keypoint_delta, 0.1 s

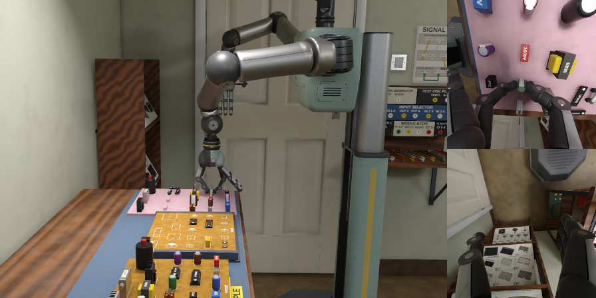R 12 215 1995, 0 100 0, 0 0 -100, 126, tips 0 -75 145, 23 74 147, 0 74 147, -23 74 147. L -37 445 1522, 0 100 0, -100 0 -1, 11, tips 0 15 144, 23 -100 131, 0 -13 146, -23 -100 131. Base. Camera 1237, 0 19 98, 100 -1 0

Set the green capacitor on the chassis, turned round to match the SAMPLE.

R500500500 L500499500511500500490500500t500491497i500507506m500513495r500507506 B500500500
